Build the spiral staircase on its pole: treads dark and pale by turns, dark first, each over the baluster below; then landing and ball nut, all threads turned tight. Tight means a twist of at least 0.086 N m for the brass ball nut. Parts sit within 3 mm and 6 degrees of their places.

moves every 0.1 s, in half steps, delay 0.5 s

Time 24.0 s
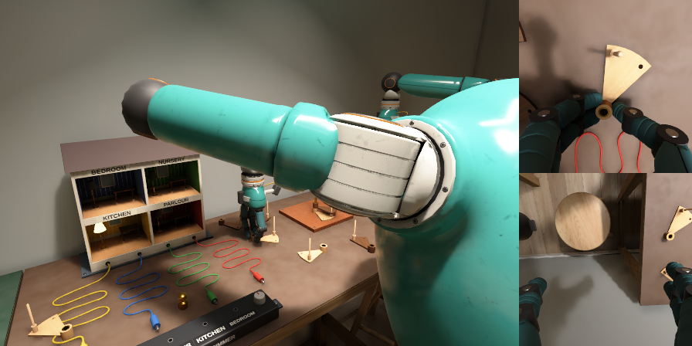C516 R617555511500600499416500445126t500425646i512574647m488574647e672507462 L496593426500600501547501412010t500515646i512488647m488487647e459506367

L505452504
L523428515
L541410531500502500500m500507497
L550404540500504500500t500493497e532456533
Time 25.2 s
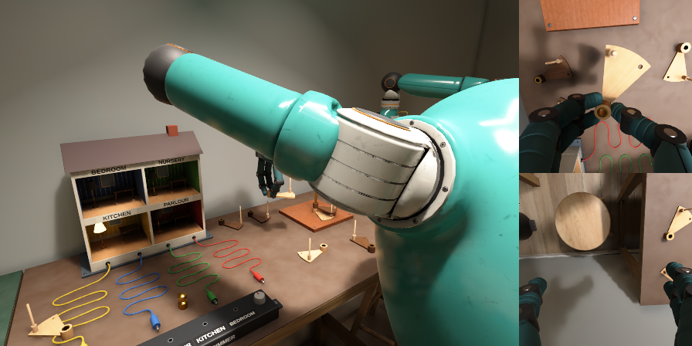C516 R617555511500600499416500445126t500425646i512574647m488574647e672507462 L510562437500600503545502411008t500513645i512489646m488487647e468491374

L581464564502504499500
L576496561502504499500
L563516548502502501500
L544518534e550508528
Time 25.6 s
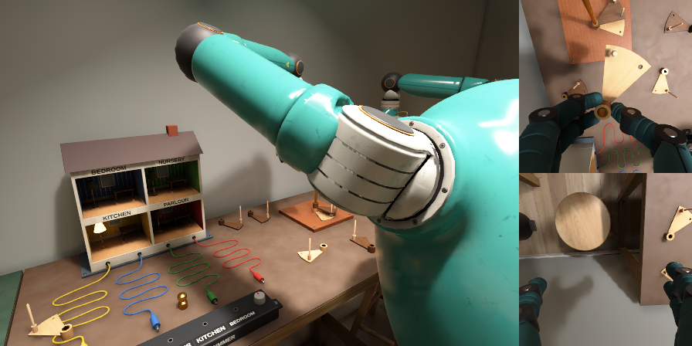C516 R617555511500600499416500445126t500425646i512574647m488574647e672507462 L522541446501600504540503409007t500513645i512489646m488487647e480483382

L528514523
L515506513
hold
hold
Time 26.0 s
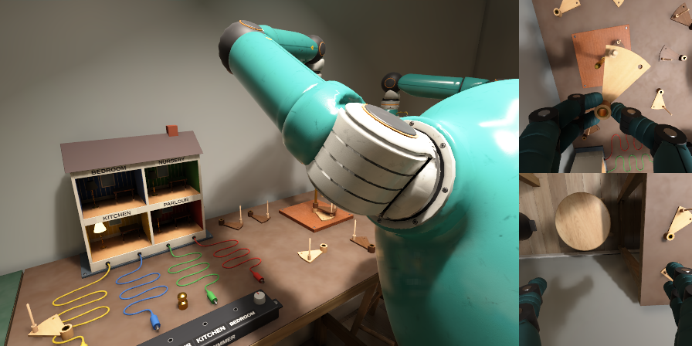C516 R617555511500600499416500445126t500425646i512574647m488574647e672507462 L539532459501600505537504407007t500513645i512489646m488487647e496482394

hold
L501508498502500499500
L501514498503500497500t500494498i500504498m500506498
L499516498
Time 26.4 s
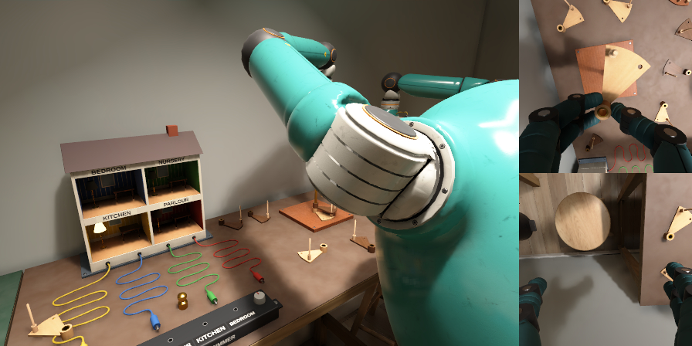C516 R617555511500600499416500445126t500425646i512574647m488574647e672507462 L546535464501600505537504407007t500513645i512489646m488487647e505483399

L498514499
L500518500t500494498i500503499m500505498
L500520500
L500524500
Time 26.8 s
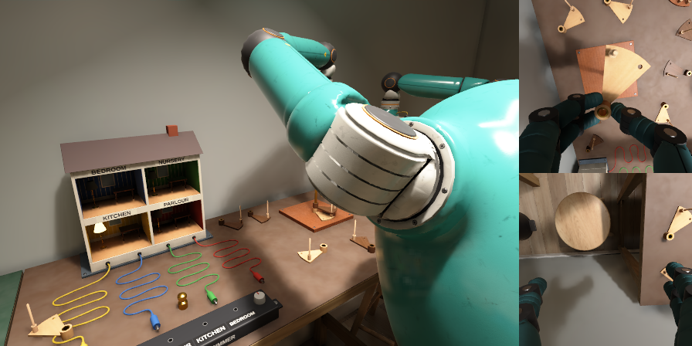C516 R617555511500600499416500445126t500425646i512574647m488574647e672507462 L546536464501600506537505407007t500513645i512489646m488487647e504484398

L500528500499500502500t500495498
L502532501495500511500
L503534503490500520500
L503536503489500524500
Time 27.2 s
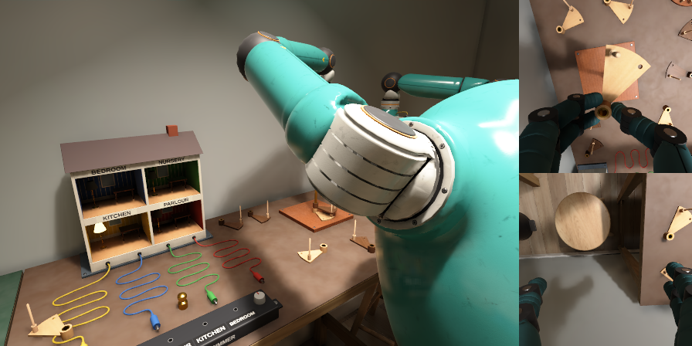C516 R617555511500600499416500445126t500425646i512574647m488574647e672507462 L546539464502600507537505407008t500513645i512489646m488487647e502485399

L504536501489500524500
L504538501487500523500
L503540503487498523500
L503540503488498526500
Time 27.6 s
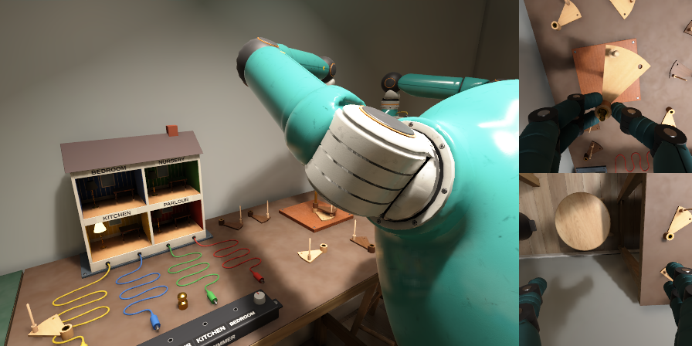C516 R616555511500600499416500445126t500425646i512574647m488574647e672507462 L546545464499600505537505407008t500513645i512489646m488487647e503487400

L504540501489500524500
L502550501493500515500
L500558500
L500548500
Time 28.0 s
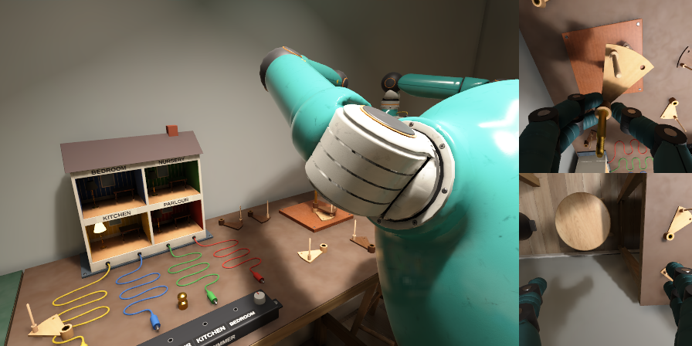C516 R617555511500600499416500445126t500425646i512574647m488574647e672507462 L546553464482598495536502407008t500513645i512489646m488487647e515492405

L500534500
L500518500
hold
hold
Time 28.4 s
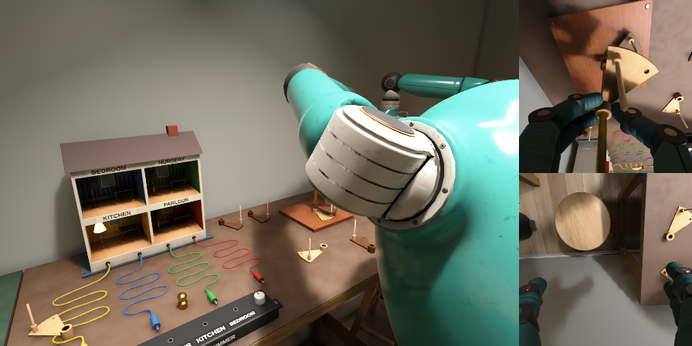C516 R617555511500600499416500445126t500425646i512574647m488574647e672507462 L546563465467594488537501407008t500514645i512489646m488487647e526499409

hold
L500502500500498500500t500490496i500504499m500508497
L502502501500496500500t500485493i500509497m500512495
L502506501t500484493m500514495
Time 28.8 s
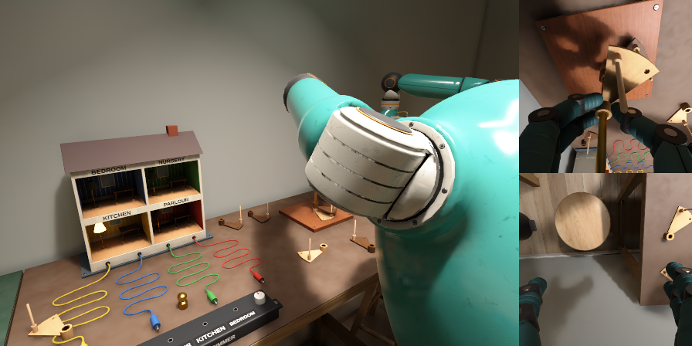C516 R617555511500600499416500445126t500425646i512574647m488574647e672507462 L546571465467593488537501407008t500513645i512489646m488487647e526503410

L502508501500502500500
L502506501500506500500i500509496
L502502501500508500500m500514494
L502502501500510500500
L502502501500510500500
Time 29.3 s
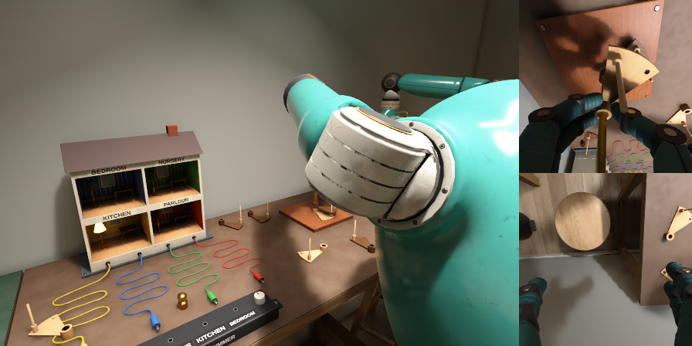C516 R617555511500600499416500445126t500425646i512574647m488574647e672507462 L546571465467594487539501408007t500513645i512489646m488487647e526503410

L502500501500510500500
L502500501500510500500
L502504501
L502506501500500500500
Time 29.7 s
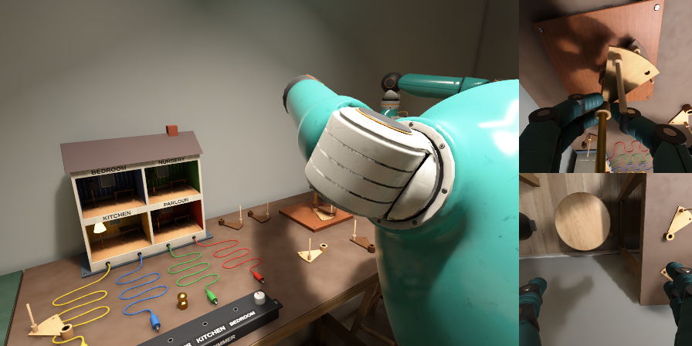C516 R617555511500600499416500445126t500425646i512574647m488574647e672507462 L546572465467594488536501407007t500512645i512490646m488487647e526504410

L501506502
hold
hold
L502500501
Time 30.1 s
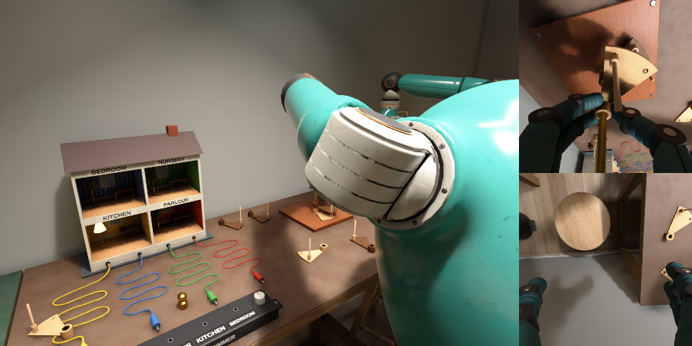C516 R617555511500600499416500445126t500425646i512574647m488574647e672507462 L546572464466594491529501404007t500512645i512489646m488487647e524503410

hold
hold
L501508502500498500500
L501516502500496500500
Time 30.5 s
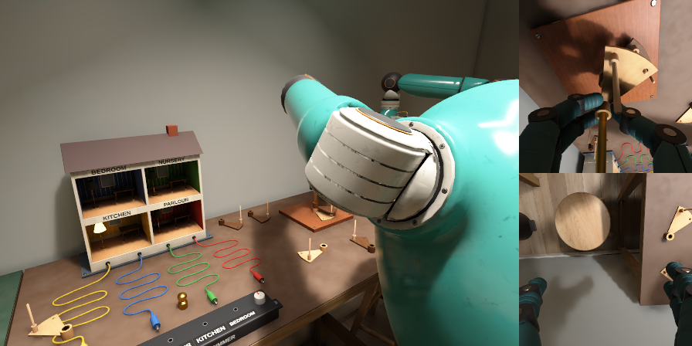C516 R617555511500600499416500445126t500425646i512574647m488574647e672507462 L546573465466594491529501404007t500512645i512489646m488487647e525504410

L501526502500496500500e511510503
L501530502500496500500e510514503
L499532502500496500500
L502534501500496500500
L501524502
L501514502
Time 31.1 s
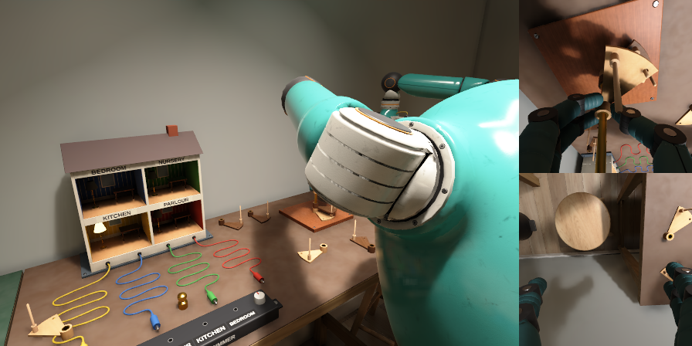C516 R617555511500600499416500445126t500425646i512574647m488574647e672507462 L546575465466593490531501405007t500512645i512489646m488487647e525505410

L500506500i500508498
hold
hold
hold
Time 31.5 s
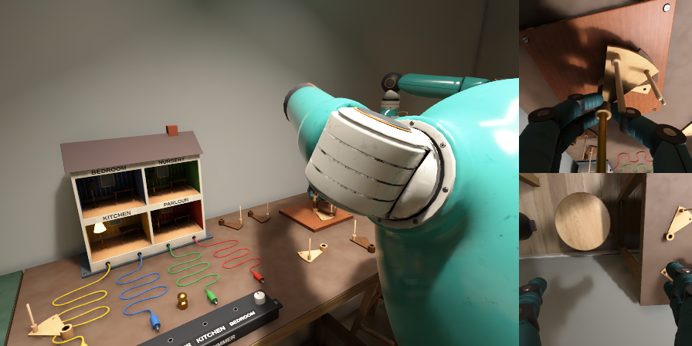C516 R617555511500600499416500445126t500425646i512574647m488574647e672507462 L546581465466593489534501406007t500512645i512490645m488487647e526508411

L500504500t500488495i500506499m500511496
L500500500t500496499i500502500m500504499
Lt500501500i500499500m500499500
Lt500502500i500498500m500498500
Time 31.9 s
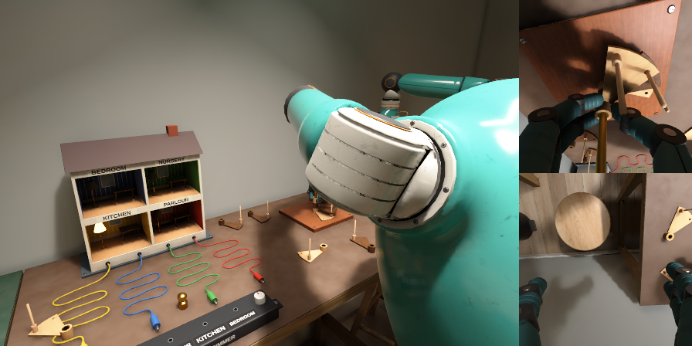C516 R617555511500600499416500445126t500425646i512574647m488574647e672507462 L546582465466594489534501406007t500513645i512490645m488488647e526509411

Lt500503499i500497499m500497499
Lt500504500i500495500m500496500
Lt500509500i500489500m500490499
Li500491501m500492500
Lm500495500
Li500497501
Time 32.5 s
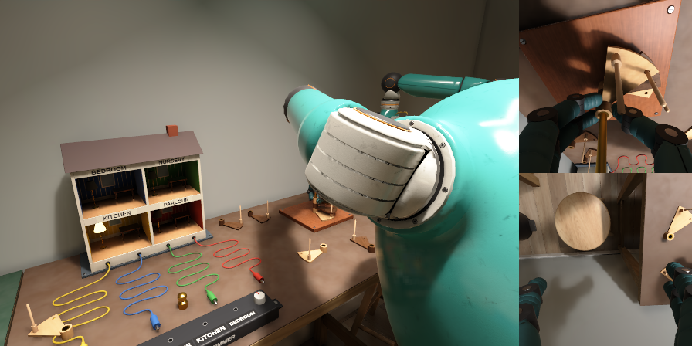C516 R617555511500600499416500445126t500425646i512574647m488574647e672507462 L546582465466594489534501406011t500515646i512488646m488485647e526509411

L504486501
L513464504
L525436508
L536414507
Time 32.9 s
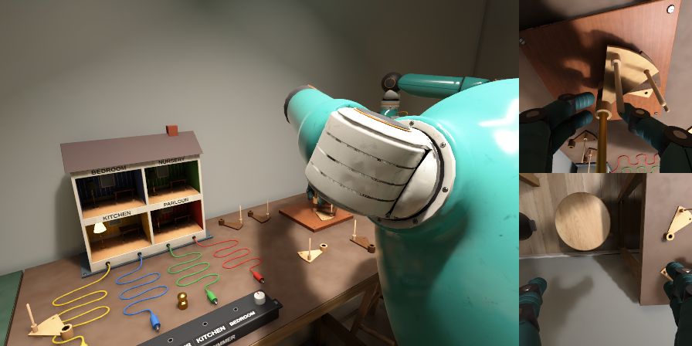C516 R617555511500600499416500445126t500425646i512574647m488574647e672507462 L546582465466593489534501406027t500523645i512479646m488477647e526509411

L545402497501496496500
L555400485503492490500
L558404476505490485500
L561406471507490483500
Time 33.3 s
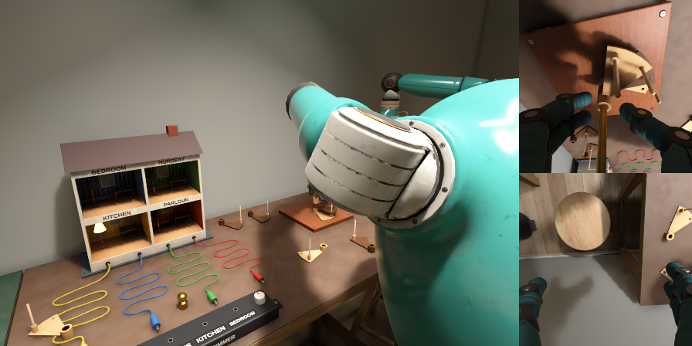C516 R617555511500600499416500445126t500425646i512574647m488574647e672507462 L548577465466594489534501406030t500524645i512478647m488477647e527507411

L562406467507488483500
L562408467508486481500e503440476
L540408477508486481500
L506408495510486482500
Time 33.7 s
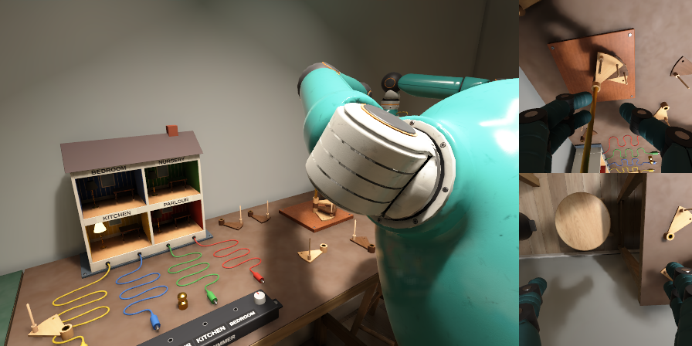C516 R617555511500600499416500445126t500425646i512574647m488574647e672507462 L559556464471595489537501407030t500524645i512477647m488477647e533498409

L461432517510488482500
L419468538507490483500
L404494546506492487500
L414500543504494493500
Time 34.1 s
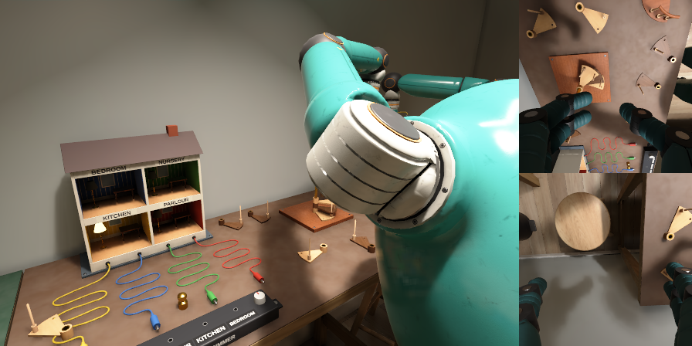C516 R617556511500600499416500445126t500425646i512574647m488574647e672507462 L573536457485599493546501411030t500524645i512478647m488477647e533485404

L444500527
L476500511500498500500
hold
hold
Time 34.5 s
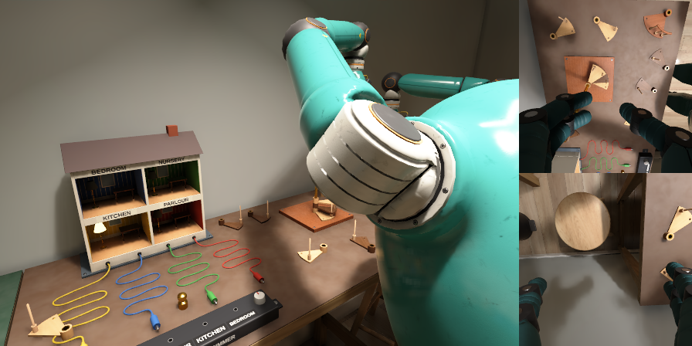C516 R617555511500600499416500445126t500425646i512574647m488574647e672507462 L562524462498600499553500415030t500524645i512477647m488477647e524479401

hold
hold
B499498500
B497493500
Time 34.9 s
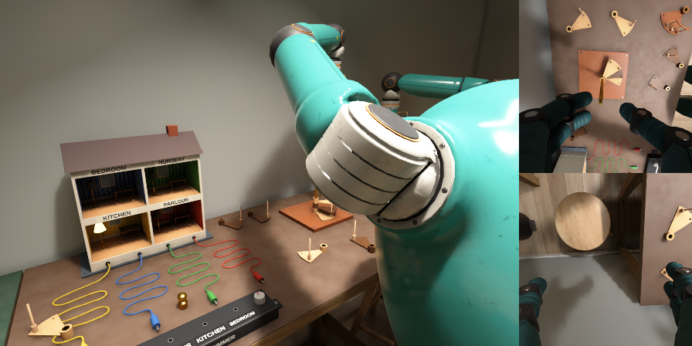C516 R617555511500600499416500445126t500425646i512574647m488574647e672507462 L552524467500600500555500417030t500524645i512477647m488477647e518481401

B494487499
B491480499
B489474499
B487470499
B486467498
B485466498
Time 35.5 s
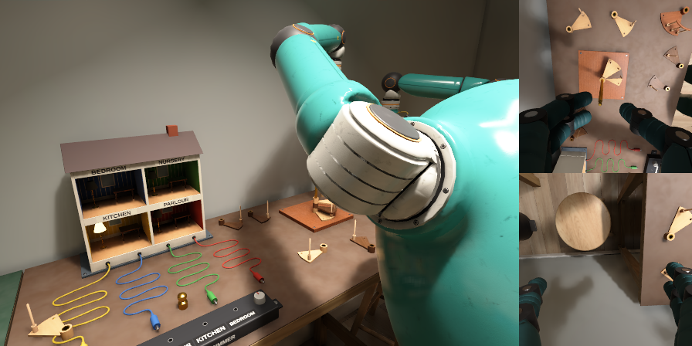C516 R617555511500600499416500445126t500425646i512574647m488574647e673507462 L553524467500600500555500417030t500524645i512477647m488477647e520481402

B485466499
B486469499
B488472499
B490476499
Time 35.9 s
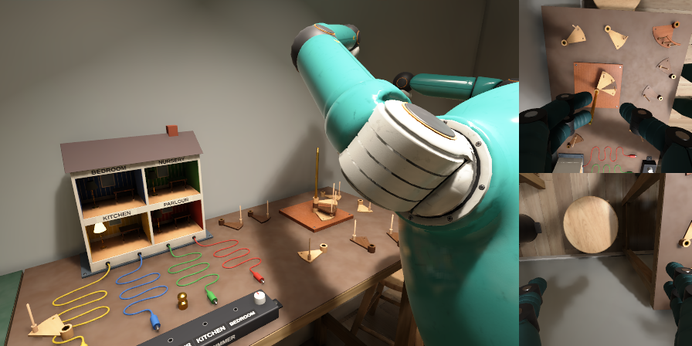C516 R630555513500600499416500446126t500425646i512574647m488574647e685507464 L565524469500600500555500416030t500524645i512477647m488477647e531481404

B493482499
B495488499
hold
hold
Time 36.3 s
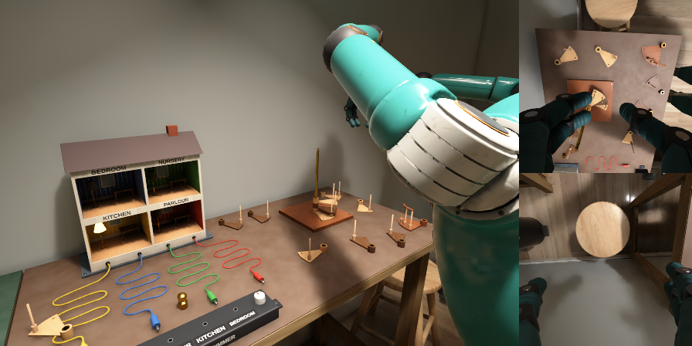C516 R646555516500600499416500446126t500425646i512574647m488574647e701507466 L582524472500600500555500416030t500524645i512477647m488477647e547481407

hold
hold
hold
hold
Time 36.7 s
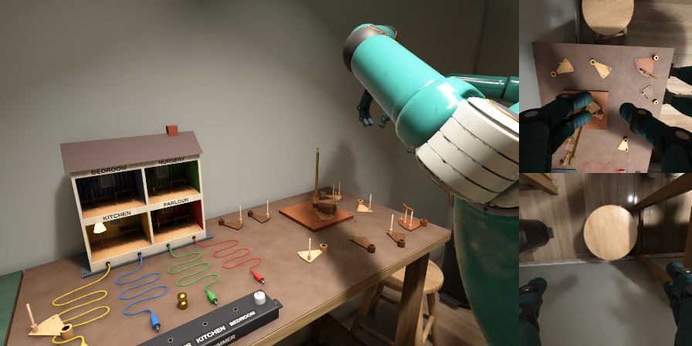C516 R656556517500600499416500446126t500425646i512574647m488574647e710507467 L591524473500600500554500416030t500524645i512477647m488477647e556481409

hold
hold
L501518482500492500500t500506500i500494500m500494500
L502538459500484500500
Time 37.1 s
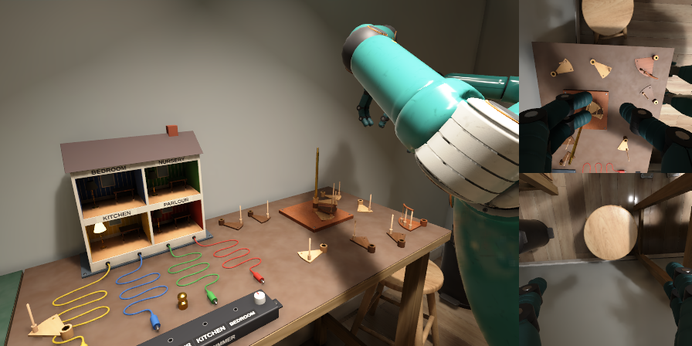C516 R655555517500600499416500446126t500425646i512574647m488574647e710507467 L590524473500600500554500416030t500524645i512477647m488477647e556481409

L501560435500470500500
L504574420500456500500i500497500
L505584409500444500500
L505586407499438498500e446492471
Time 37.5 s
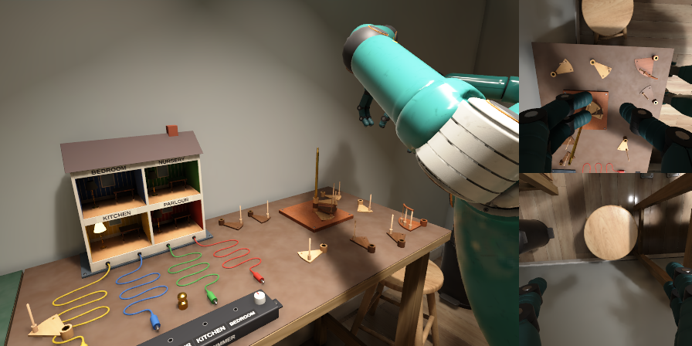C516 R656555517500600499416500446126t500425646i512574647m488574647e710507467 L591524473500600500555500416030t500524645i512477647m488477647e556481409

L505586407499434498500e460488473
L503586407498432499500e473490479
L503586407500434500500e484490485
L503586407500438500500e493492489
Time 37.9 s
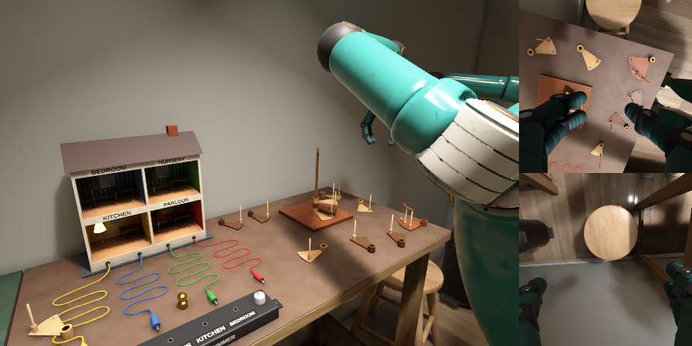C516 R656555517500600499416500446126t500425646i512574647m488574647e710507467 L592538458500600501575501434041t500530645i512472647m488471647e542480404

L504578411498448499500e501494496
L504574420498458499500e508496502
L504556439498472499500
L503540457498486499500
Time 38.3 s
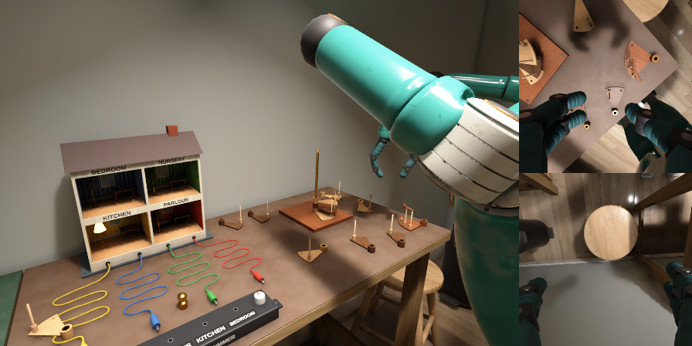C516 R656555517500600499416500446126t500425646i512574647m488574647e710507467 L592557439500600501597500477042t500530645i512471647m488471647e533478398

L501520477500494500500
hold
L500500500
hold
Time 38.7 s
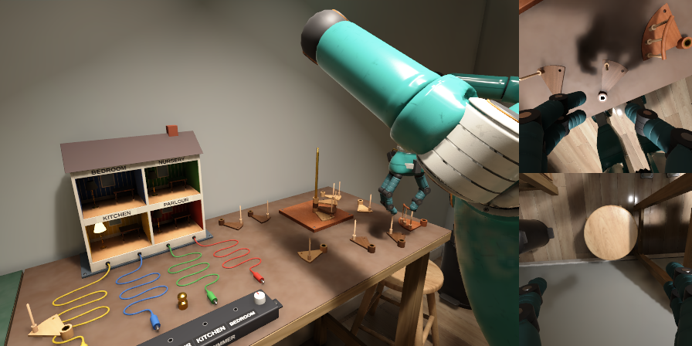C516 R656555517500600499416500446126t500425646i512574647m488574647e710507467 L593574420500600501599500513042t500530645i512471647m488471647e533476397

hold
hold
L499526502500502500500t500495500i500505500m500506500
L499552504500504500500
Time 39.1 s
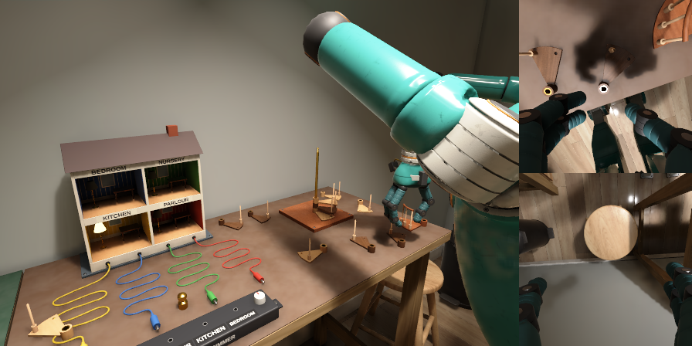C516 R656555517500600499416500446126t500425646i512574647m488574647e710507467 L593578416500600501599500517042t500530645i512471647m488471647e534477398

L499558504t500495500i500505500m500506500
L499548502500502500500t500495500i500505500m500506500
L498536499t500495500i500505500m500506500
L498526499t500495500i500505500m500506500
L500518500t500495500i500505500m500506500e510506507
L502512501t500495500i500505500m500506500
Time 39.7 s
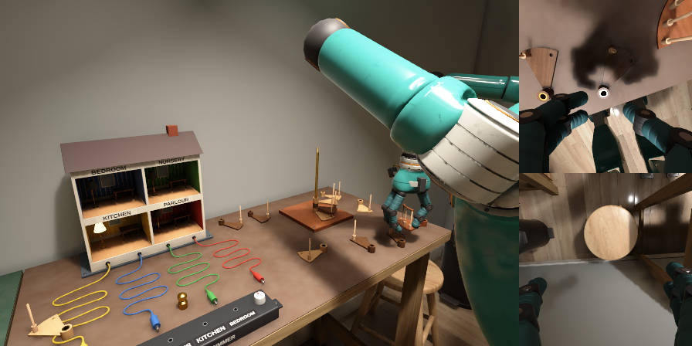C516 R656555517500600499416500446126t500425646i512574647m488574647e710507467 L593584417500600500599500515035t500527645i512474647m488474647e535480401

Lt500495500i500505500m500506500
L500502500t500495500i500506500m500506500
Lt500495500i500506500m500506500
Lt500499500i500506500m500502500
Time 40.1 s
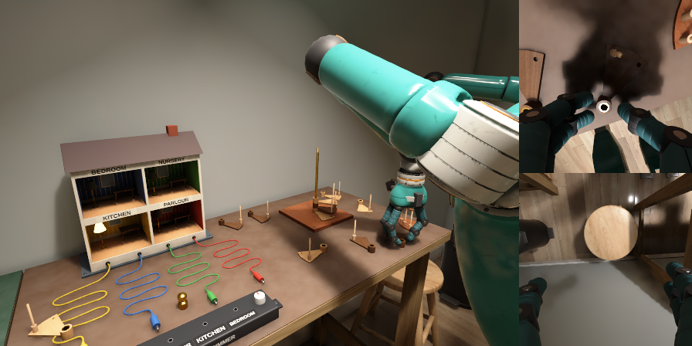C516 R656555517500600499416500446126t500425646i512574647m488574647e710507467 L593592417500600500599500515024t500521645i512479647m488481647e536486405

Lt500501500i500506500m500501499
Lt500496498i500502499m500505498
Lt500491497i500503498m500507497
Lm500506498
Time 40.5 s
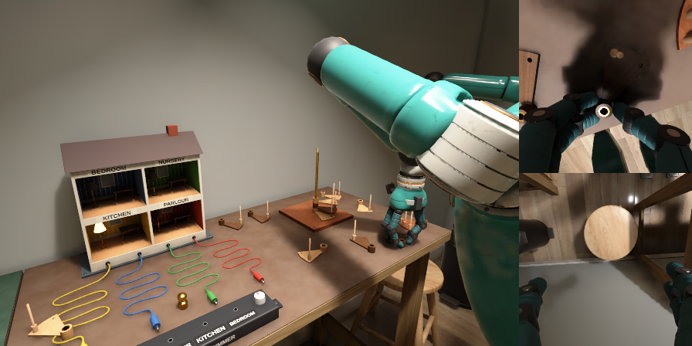C516 R656555517500600499416500446126t500425646i512574647m488574647e710507467 L593594417500600500599500515012t500516646i512485647m488487647e538486405

hold
Li500504498m500506498
L500496500
L500476500i500505498
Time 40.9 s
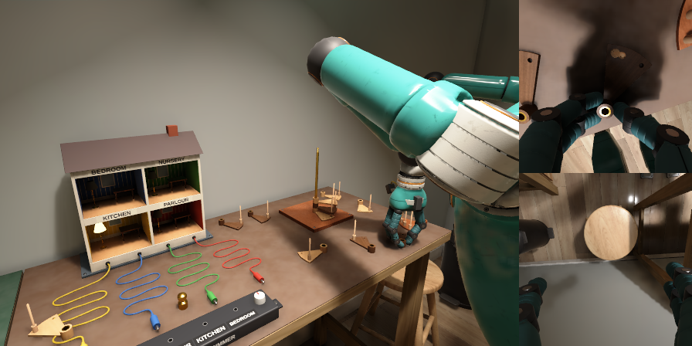C516 R656555517500600499416500446126t500425646i512574647m488574647e710507467 L593594417500600500599500515010t500516646i512489647m488489647e538486405

L494452505500502500500
L477430522500510500500
L461416540500518500500
L450412554500526500500
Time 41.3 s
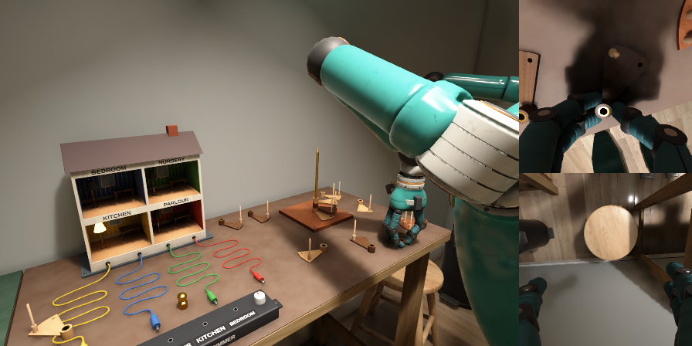C516 R656555517500600499416500446126t500425646i512574647m488574647e710507467 L593594417500600500599500515008t500514646i512488647m488489647e538486405

L445414557499532502500
L443414558499538502500m500507497e464486462
L442412560500540500500t500492497i500505498m500508497e471488466
L445414558502542501500
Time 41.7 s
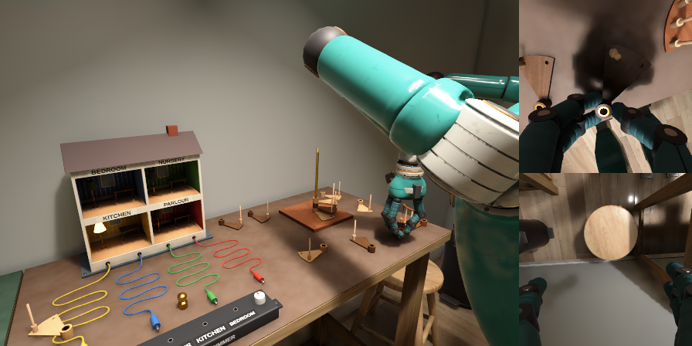C516 R656555517500600499416500446126t500425646i512574647m488574647e710507467 L591584419500600500599500511008t500514646i512488647m488489647e533481401

L445414558501544502500i500506498
L443414558499542502500t500491496
L442418560499540502500
L435434568502536501500e504504507
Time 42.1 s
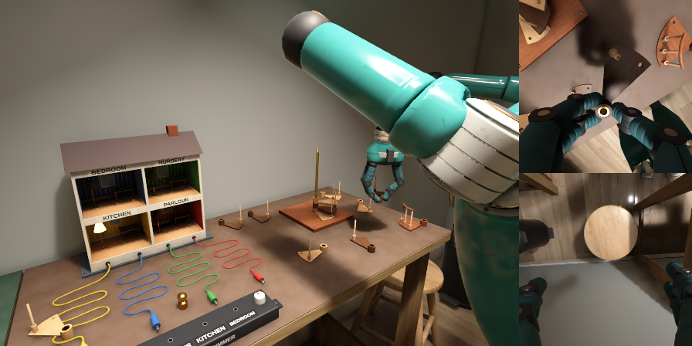C516 R656555517500600499416500446126t500425646i512574647m488574647e710507467 L579565431500600501599500488008t500514646i512488647m488489647e523477391

L429454575502532501500e509510517
L432480567499526502500e511518524
L443496558499518502500
L458504544
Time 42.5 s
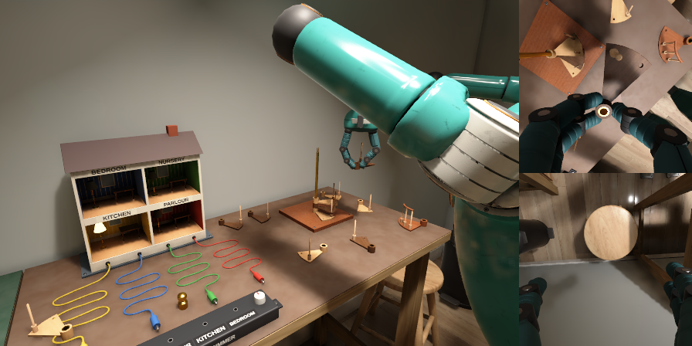C516 R656555517500600499416500446126t500425646i512574647m488574647e710507467 L567545443500600501591501459008t500514645i512489646m488489647e519477387

L472502529502504501500t500494498i500504498m500507498
L487502515
L496500505
hold
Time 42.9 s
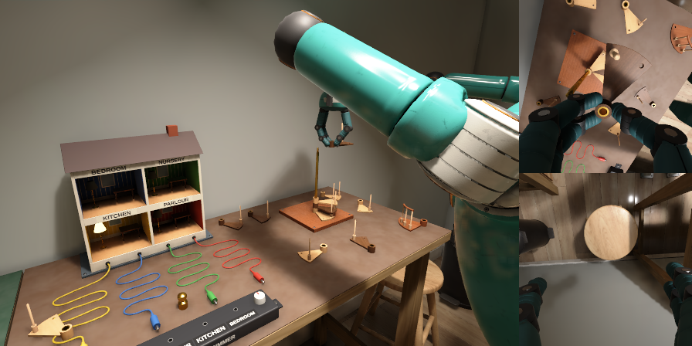C516 R656555517500600499416500446126t500425646i512574647m488574647e710507467 L552535458500600501579501438007t500513645i512489647m488489647e520479390

hold
L502504499498496506500t500494498i500503499m500506498
L502508499497494510500t500495498
L502514499
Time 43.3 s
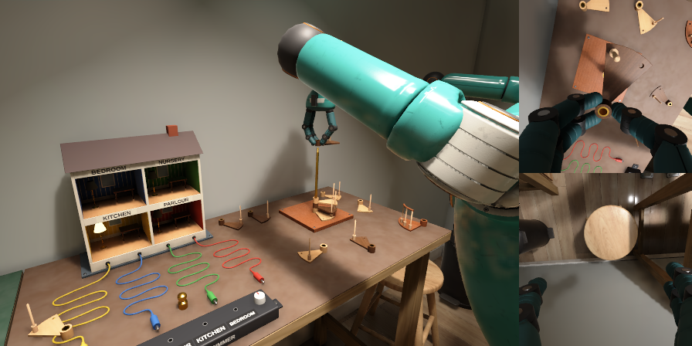C516 R656555517500600499416500446126t500425646i512574647m488574647e710507467 L546535465500600501576501435008t500514645i512488646m488489647e522483394

L500516500498500501500m500505498
L498518499t500495498
L500520500i500502499
L500524500
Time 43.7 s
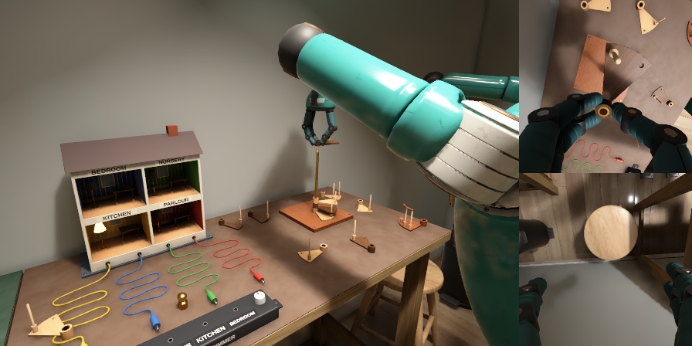C516 R656555517500600499416500446126t500425646i512574647m488574647e710507467 L546536465498600501577502436008t500514646i512488646m488489648e522482394

L500528500499500502500t500496498
L502532501494500506500
L503536503487500509500
L503538505482500511500
